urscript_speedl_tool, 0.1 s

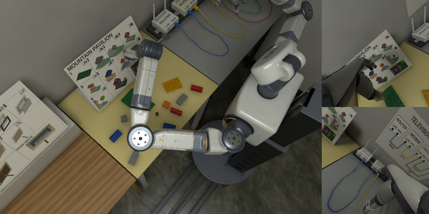R 337 997 960, 0 100 0, -83 0 56, 96, tips 15 -12 123, 21 106 124, 4 106 125, -13 107 122, -28 104 102. L -99 979 637, -1 100 0, 71 0 -71, 79, tips 15 0 125, 24 -95 126, 6 -94 125, -10 -40 66, -21 -39 59. Base. Camera 1252, 0 92 39, 100 0 0

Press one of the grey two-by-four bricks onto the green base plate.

speedl(in_tool([0.000, 0.000, 0.000, 0.00, 0.00, 0.00]), a=5) # right
rq_move(0) # right
set_thumb([0.000, 0.000, 0.000]) # right
set_index([0.000, 0.000, 0.000]) # right
set_middle([0.000, 0.000, 0.000]) # right
set_ring([0.000, 0.000, 0.000]) # right
set_little([0.000, 0.000, 0.000]) # right
speedl(in_tool([0.102, 0.142, 0.132, -0.01, 0.02, 1.10]), a=5) # left
rq_move(54) # left
set_thumb([0.000, 0.000, 0.000]) # left
set_index([0.000, 0.000, 0.000]) # left
set_middle([0.000, 0.000, 0.000]) # left
set_ring([0.000, 0.000, 0.000]) # left
set_little([0.000, 0.000, 0.000]) # left
set_base([0.000, 0.000, 0.00])
